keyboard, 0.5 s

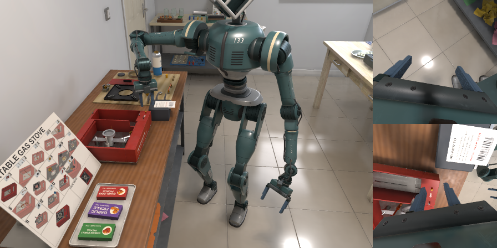R -208 684 1294, 0 100 0, 95 0 31, 43. L 440 1150 1036, -41 85 -34, -60 2 80, 110. Base. Camera 1618, 0 53 85, 100 1 0

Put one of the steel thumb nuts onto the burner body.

B -89 -44 0.0
